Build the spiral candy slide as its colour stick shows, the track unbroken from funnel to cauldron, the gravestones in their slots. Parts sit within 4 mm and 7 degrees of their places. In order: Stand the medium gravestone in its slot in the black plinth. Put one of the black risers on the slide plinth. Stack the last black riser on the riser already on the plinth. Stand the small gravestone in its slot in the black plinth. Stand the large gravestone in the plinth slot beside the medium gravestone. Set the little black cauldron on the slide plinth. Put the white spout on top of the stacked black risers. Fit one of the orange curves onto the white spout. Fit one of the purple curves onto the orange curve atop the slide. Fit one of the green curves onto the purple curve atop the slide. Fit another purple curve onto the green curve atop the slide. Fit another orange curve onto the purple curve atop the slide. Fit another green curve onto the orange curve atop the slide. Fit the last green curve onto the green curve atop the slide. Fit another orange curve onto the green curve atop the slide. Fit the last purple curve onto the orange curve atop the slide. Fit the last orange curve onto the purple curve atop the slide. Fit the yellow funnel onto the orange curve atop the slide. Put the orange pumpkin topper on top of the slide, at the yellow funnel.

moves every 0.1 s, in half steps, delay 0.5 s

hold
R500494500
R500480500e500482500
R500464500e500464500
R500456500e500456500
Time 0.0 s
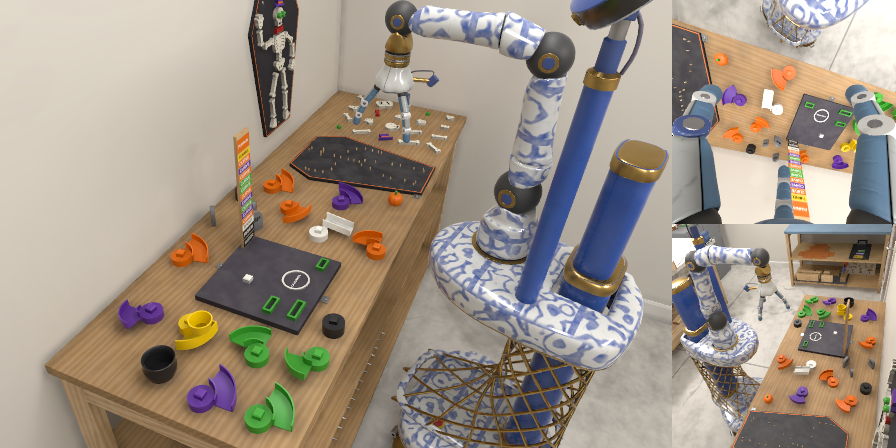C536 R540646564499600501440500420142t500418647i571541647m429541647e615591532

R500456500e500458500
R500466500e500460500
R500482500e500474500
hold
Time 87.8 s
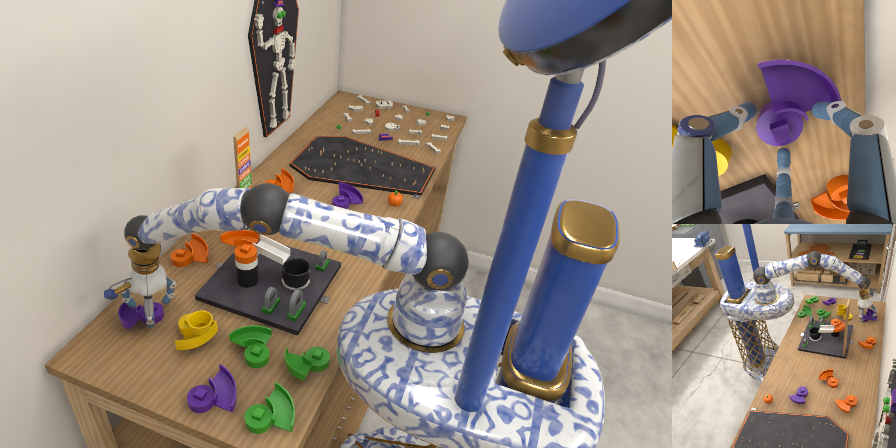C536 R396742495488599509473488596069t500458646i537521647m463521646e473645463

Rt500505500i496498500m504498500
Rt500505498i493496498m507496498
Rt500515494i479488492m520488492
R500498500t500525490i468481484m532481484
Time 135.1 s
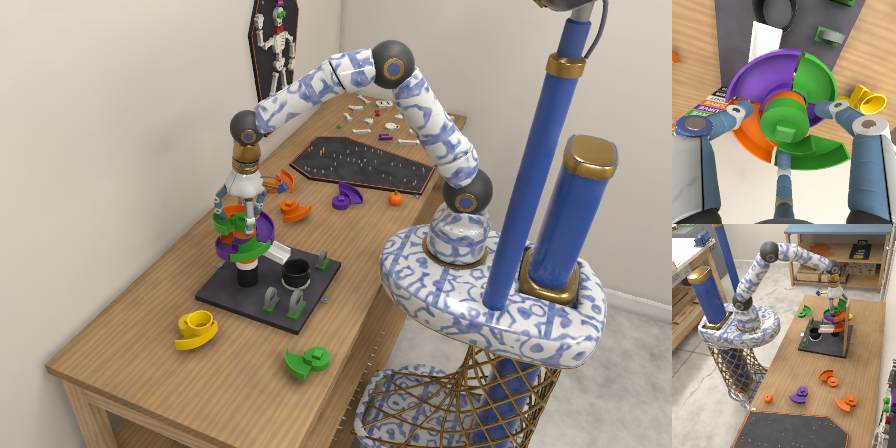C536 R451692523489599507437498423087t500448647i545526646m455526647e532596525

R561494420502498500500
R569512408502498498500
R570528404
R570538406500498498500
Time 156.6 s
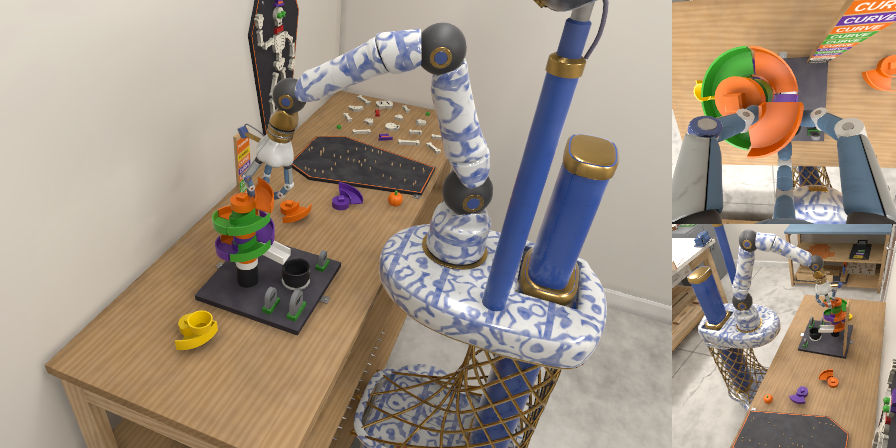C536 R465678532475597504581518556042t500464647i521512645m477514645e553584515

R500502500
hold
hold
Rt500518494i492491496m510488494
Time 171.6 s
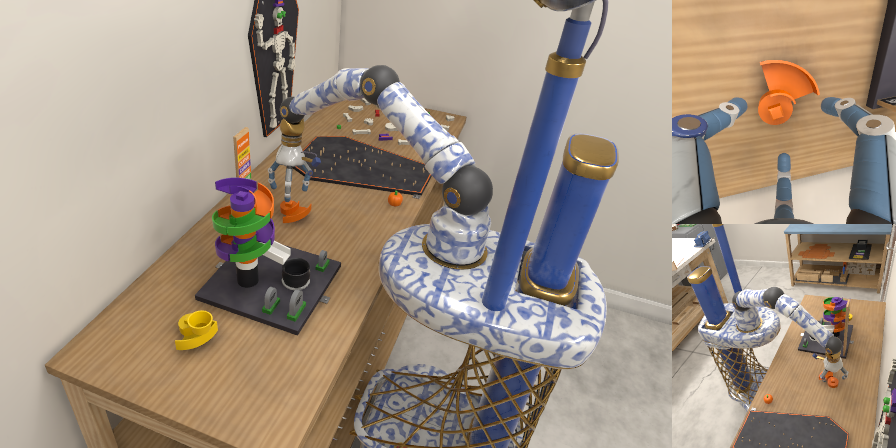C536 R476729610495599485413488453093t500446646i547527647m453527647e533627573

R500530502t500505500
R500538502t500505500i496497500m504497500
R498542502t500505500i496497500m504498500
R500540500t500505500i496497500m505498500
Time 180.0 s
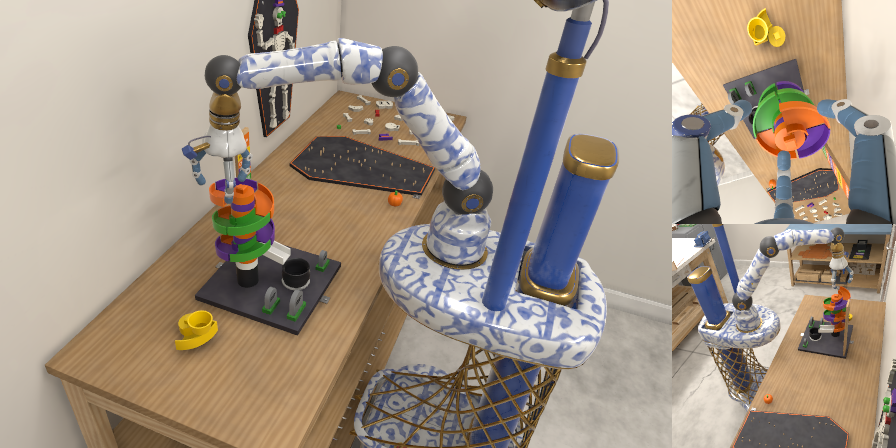C536 R444659506491600504468494594083t500451646i543525646m457525646e530596512

R483610460
R489616474498498500500
R491618483
R494614491500500500500
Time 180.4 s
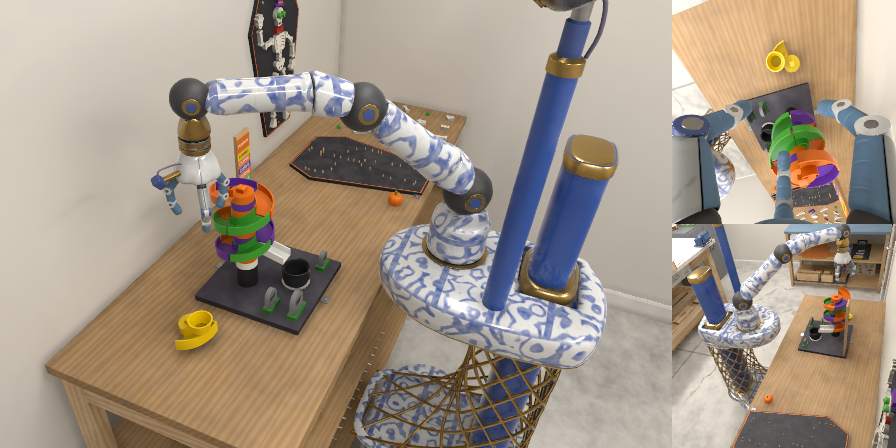C536 R435666486497600501465498594083t500451646i543525646m457525646e516612503

R497604496
R500586500
R500564500
R500544500
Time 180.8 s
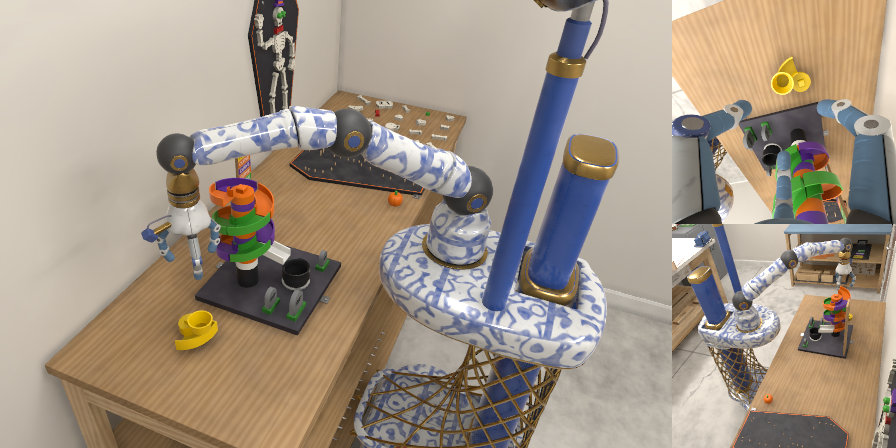C536 R431693476500600500463500593083t500451646i543525646m457525646e509625497

R500526500
hold
R500502500
hold
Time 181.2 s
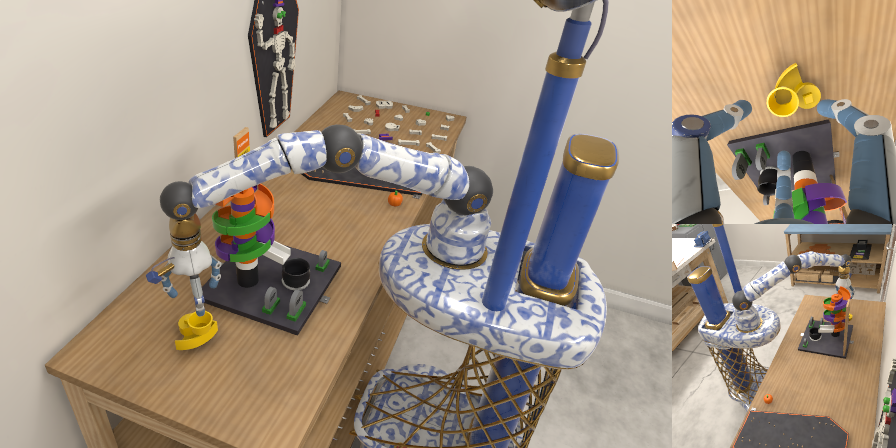C536 R430712475500600501464500593083t500451646i543525646m457525646e506630496

hold
hold
R502506500t500505500i496497500m504497500
R502514500498500500500
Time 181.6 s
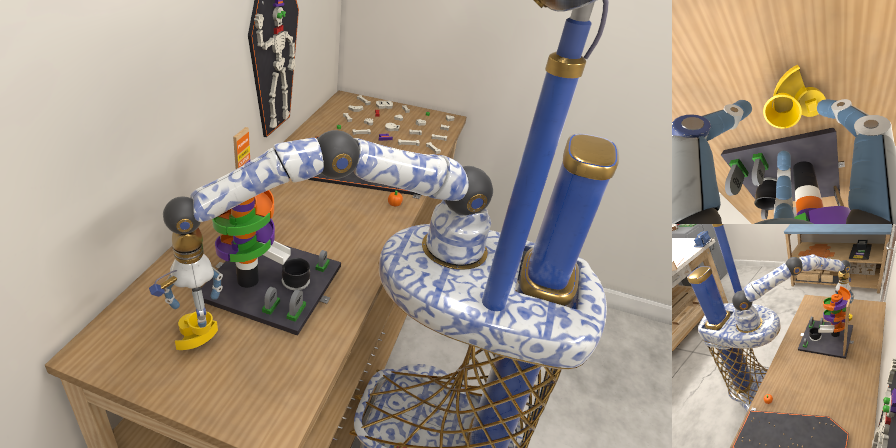C536 R430719475500600500464500593083t500451646i543525646m457525646e505633496

R502524500498498500500t500505500i496497500m504497500
R502530500t500504500i496498500m504498500
R502534500t500504500i496498500m504498500
R502532500t500504500i496498500m504498500
R500526500t500504500i496498500m504498500
R500518500t500504500i496497500m504498500
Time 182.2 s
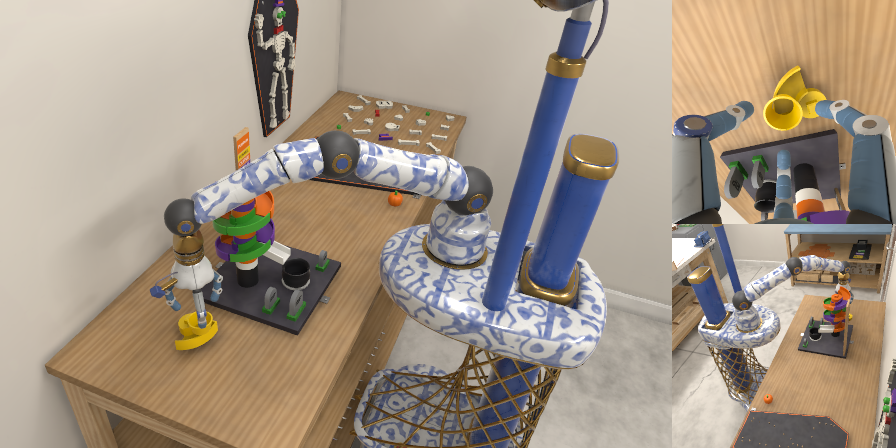C536 R430722475500600500463500593075t500455646i540523646m460522646e505633496

Rt500504500i496497500m504498500
Rt500504500i496497500m504498500
Rt500504500i496498500m504498500
Rt500504500i495498500m504498500
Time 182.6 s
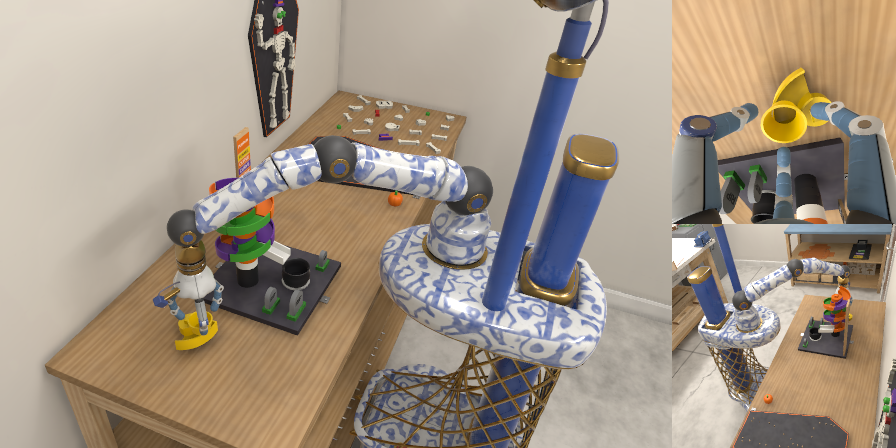C536 R431728475500600499463500593067t500459646i537521647m464520646e504636496

R500500500t500504500i496498500m504498500
Rt500504500i496498500m504498500
Rt500504500i496497500m504498500
Rt500499500i499500500m500499500
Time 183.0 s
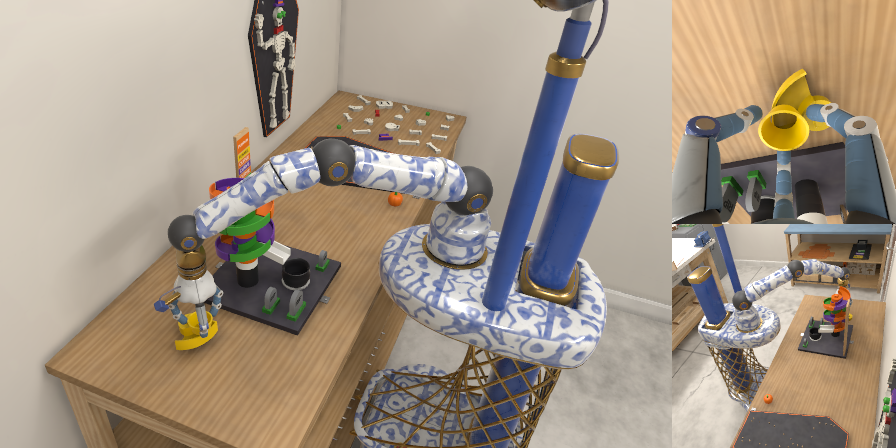C536 R431730475500600499463500593055t500465646i531518647m469518646e503637496

R500498500t500506498i491495497m509495497
R500486500t500513495i482490492m517490492
R500468500t500519493i477487489m524487489
R502440502m523487489
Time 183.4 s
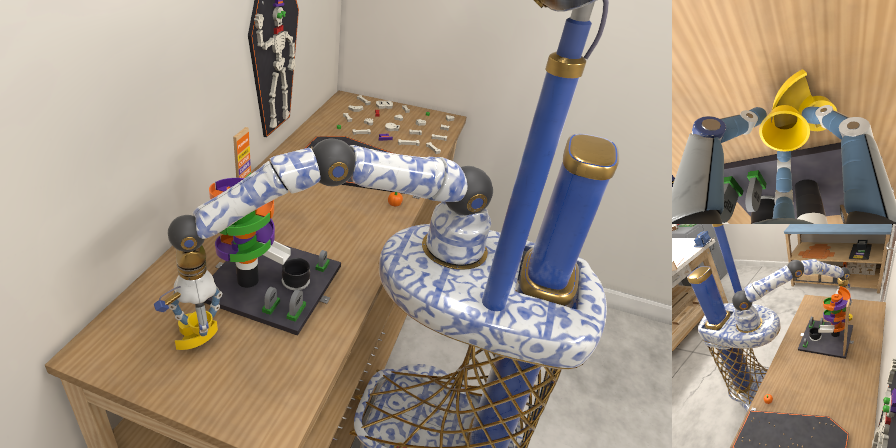C536 R431730475500600499463500593046t500469647i527516647m473516647e503637496

R502414502e515458514
R503392504t500516494
R503380506
R507374507
R510374510
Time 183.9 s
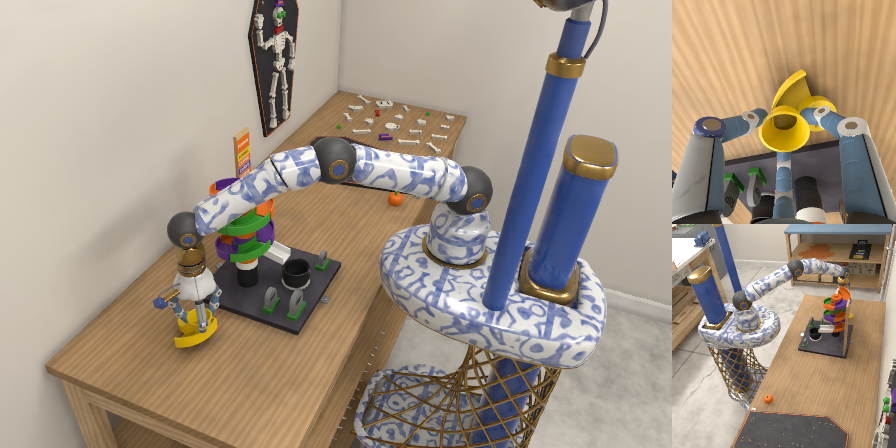C536 R431726475500600499463500593042t500471646i525514646m474515646e505633496

R511374516500502500500
R513376518
R518380523
R524384530502502498500
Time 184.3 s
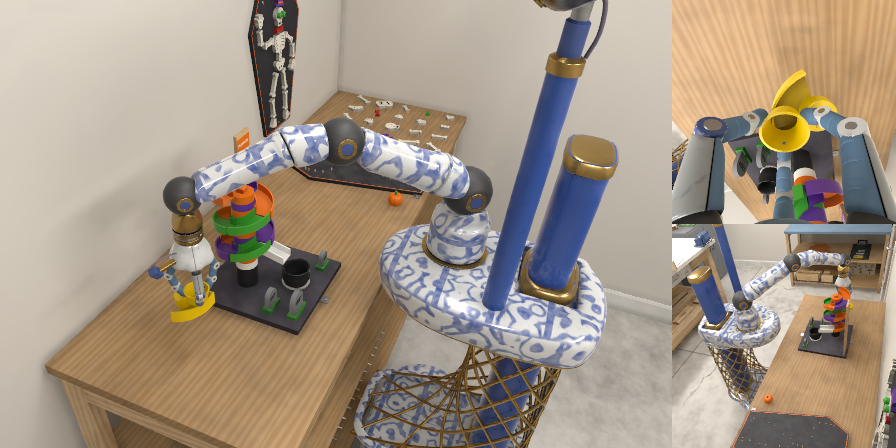C536 R431701475499600499463500593042t500471646i525514646m475515646e509623499

R529388537502504498500
R535398547500504500500
R543412557500504500500
R552428564500506498500
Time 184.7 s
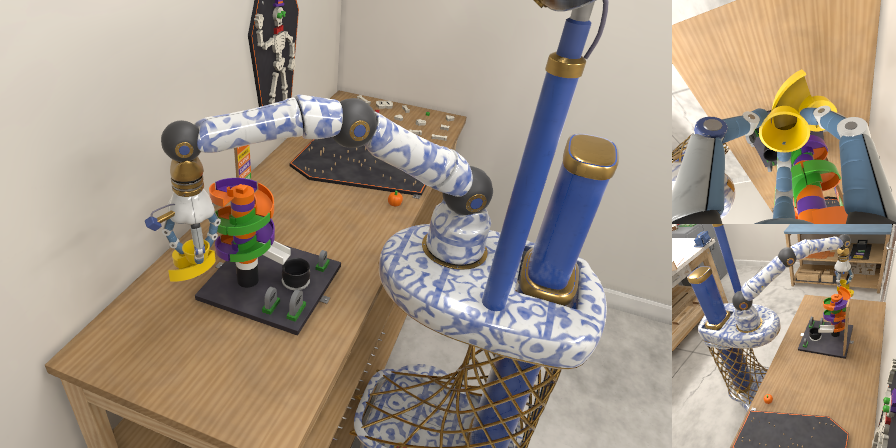C536 R433677478499600499464500593042t500471646i525514646m475515646e513616500

R556454571502506498500
R559480577502506498500i477489490m522486490
R556506573500506498500
R550524562500506500500
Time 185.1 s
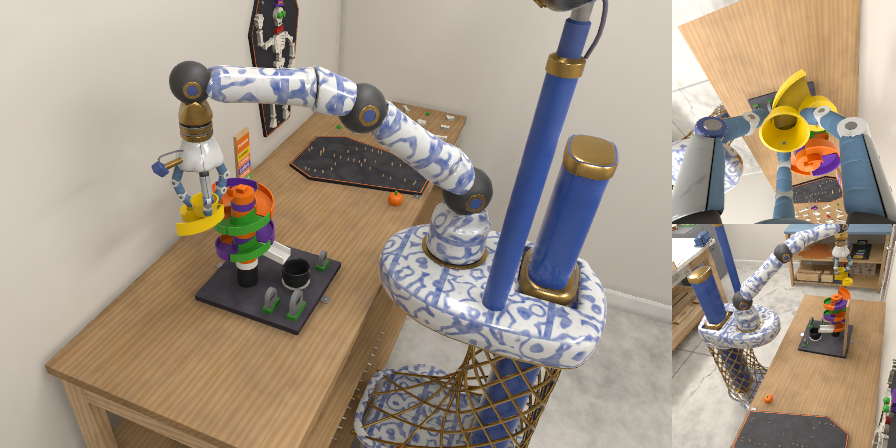C536 R440652486499600499466500594042t500471646i525514646m475515646e518608503

R534526543
R518522523
R506518509
R501512504
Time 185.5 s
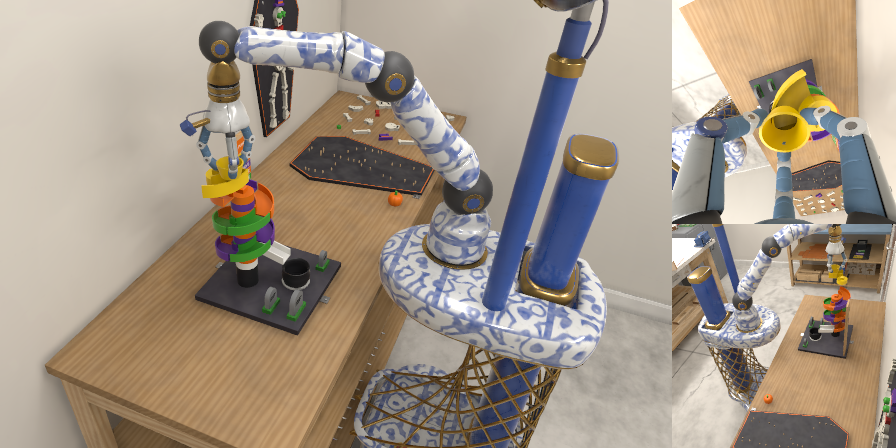C536 R452642502499600500470500595042t500471646i525514646m474515646e532595511

hold
R500500500
hold
hold
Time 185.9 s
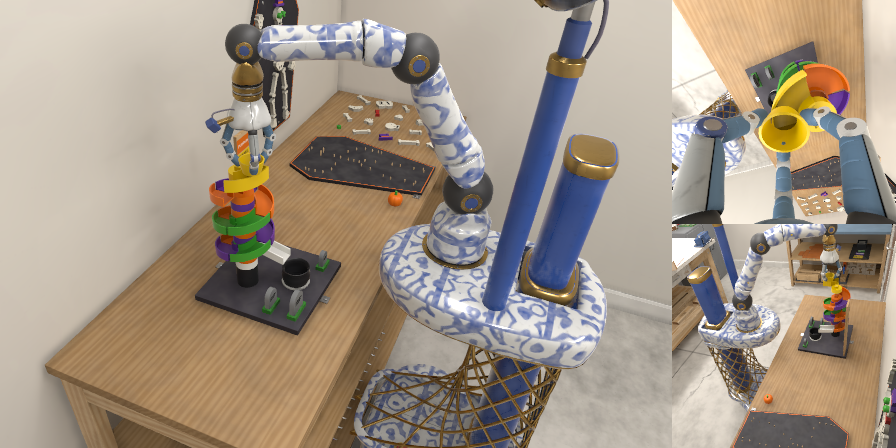C536 R460647511499600499472500596042t500471646i524515646m474514646e542589515

R500504498502500500500
R497508496
R497508496502500500500
R498508498i479488490m523488489
R500512498
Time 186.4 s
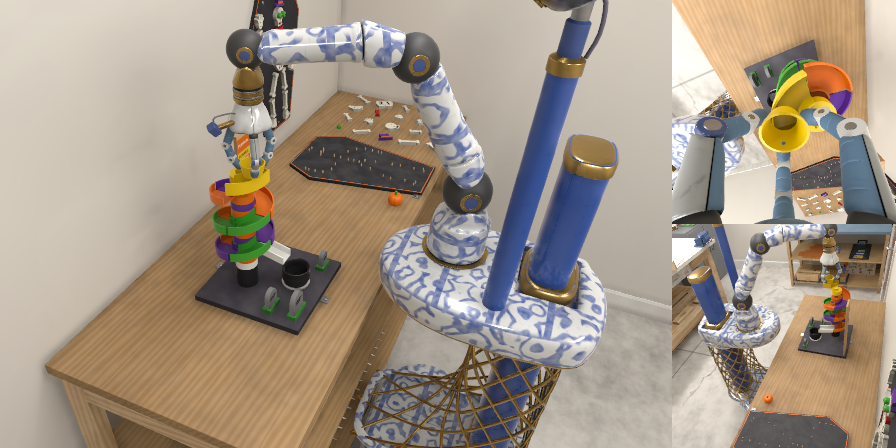C536 R460649512499600500472500596042t500471646i524515646m474514646e542589515

R500514500
R500514500
R500514500
R500512500
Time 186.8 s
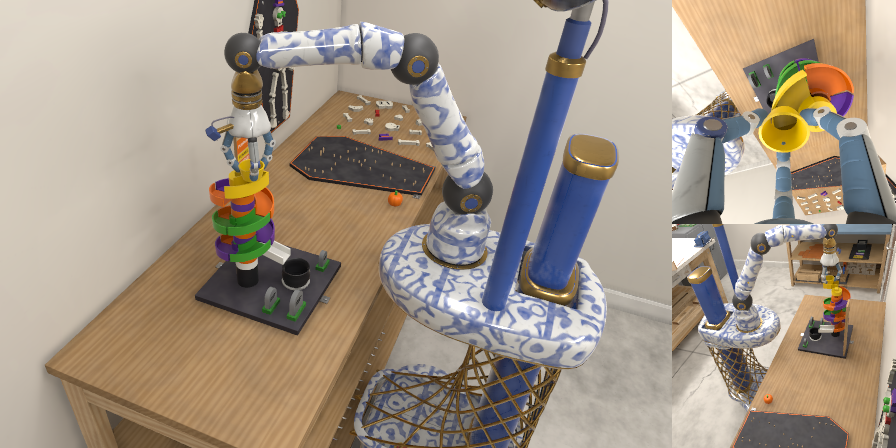C536 R459651511500600501472499596042t500471646i524515646m474514646e541589515

R500510502
R500508502
R500506500
hold
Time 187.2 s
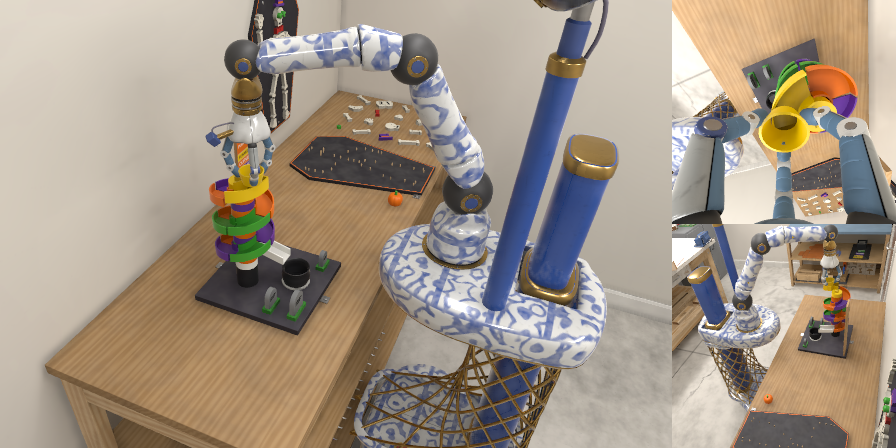C536 R459654511500600501472499596042t500471646i525514646m474515646e541589515

hold
hold
Rt500508497i489494496m512493496
Rt500501500i499500500m501500500
